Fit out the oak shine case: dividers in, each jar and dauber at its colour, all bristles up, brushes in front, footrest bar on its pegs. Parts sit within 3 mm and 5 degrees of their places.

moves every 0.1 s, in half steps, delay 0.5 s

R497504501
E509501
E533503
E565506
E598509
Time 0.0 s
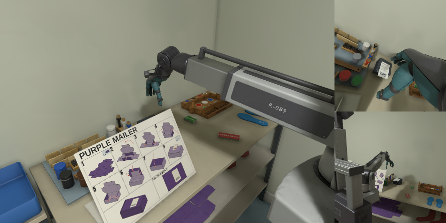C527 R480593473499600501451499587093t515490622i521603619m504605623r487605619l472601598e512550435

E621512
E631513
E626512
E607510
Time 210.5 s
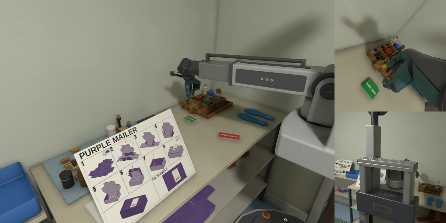C527 R529624551500600500548500588035t515522622i524573623m506572622r491531578l482532570e540571507

hold
R504500500
hold
R504500502
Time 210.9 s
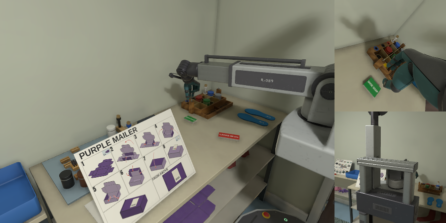C527 R528626550500600500549500587035t515522622i524573623m506572622r491531578l482532570e539573506

hold
hold
hold
hold
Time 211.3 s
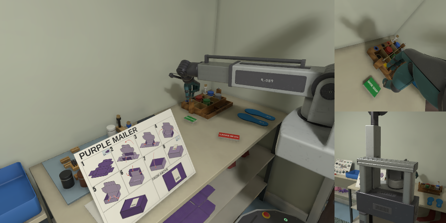C527 R528626550500600500549500587035t515522622i524573623m506572622r491531578l482532570e540573506

B500502500
B499507500
B499513500
B498518500
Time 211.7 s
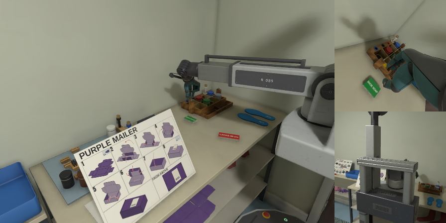C527 R528625550500600500549500587035t515522622i524573623m506572622r491531578l482532570e540573506

B497523500
B497527500
B497532499
B496537499
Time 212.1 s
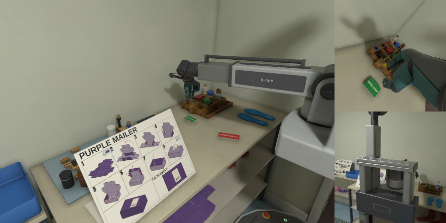C527 R527626549500600500549500587035t515522622i524573623m506572622r491531578l482532570e538573504

B496542500
R498502499 B495545500
B495548500
B495552499
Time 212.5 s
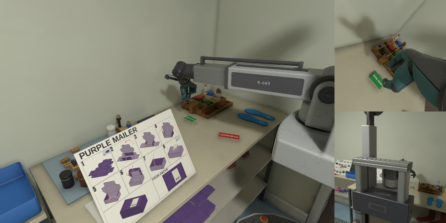C527 R521625542500600500549500587035t515522622i524573623m506572622r491531578l482532570e532573498

B495556499
B494558499
B493561501
B493564500
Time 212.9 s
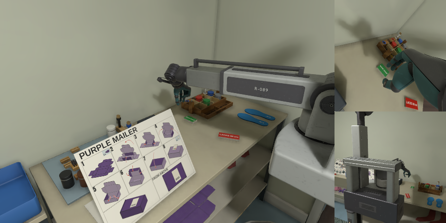C527 R508625525500600500549500587035t515523622i524573623m506572622r491531578l482532570e514574482

B494565499
B494564499
B493563499
B493562499
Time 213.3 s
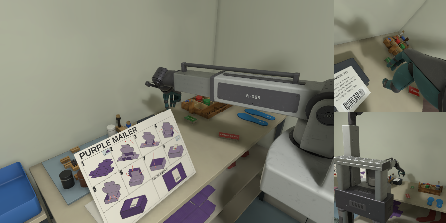C527 R498624512499600500549501587035t515523622i524573623m506572622r491531578l482532570e502574469

B494562499
B494562499
B495564496
B493561499
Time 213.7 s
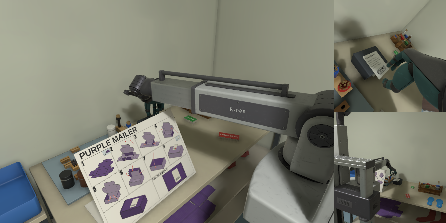C527 R474625489500600500549500587035t515523622i524573623m506572622r491531578l482532570e479576447

B493557500
B494553501
B495550501
B495547500
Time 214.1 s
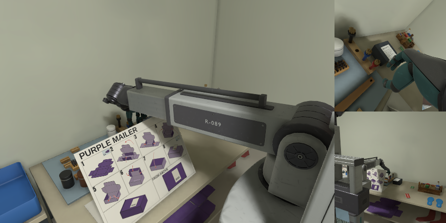C527 R454628472501600499549500587035t515523622i524573623m506572622r491531578l482532570e462575426

B495543499
B496539499
B496537501
B497534501
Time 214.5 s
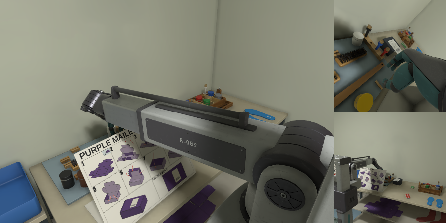C527 R439625450500600500550500587035t515523622i524573623m506572622r491531578l482532570e446574405

B498527500
B498520499
B498515499
B499510500
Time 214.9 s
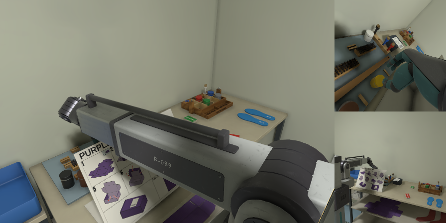C527 R426624435500600501550499587035t515523622i524573623m506572622r491531578l482532570e434574392

B499505500
hold
hold
hold
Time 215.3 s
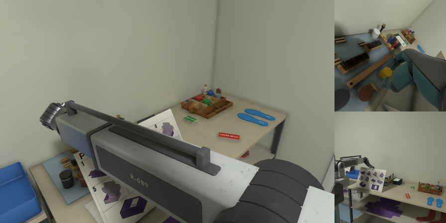C527 R417625426500600500550500587035t515523622i524573623m506572622r491531578l482532570e426575385

hold
R490506498t500497500i500502500m500503500
R479510494t500494500i500506500m500507500
R462514487500502500500t500491500i500509500m500510500
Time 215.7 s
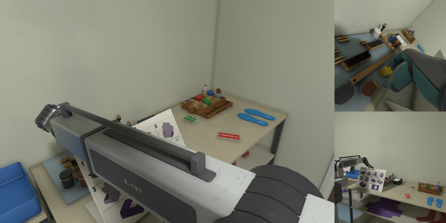C527 R415625424500600500550500587035t515523622i524573623m506572622r491531578l482532570e424575383

R449520482t500491500i500508500m500508500
R435528479500504500500
R428534476
R435536479500504500500
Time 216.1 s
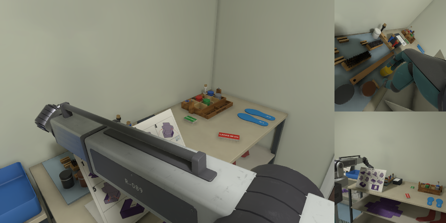C527 R415625424500600500550500587036t515522622i524573623m506573622r491531578l482532570e423575382

R451536483499506502500
R470532490
R486526497
R496514499
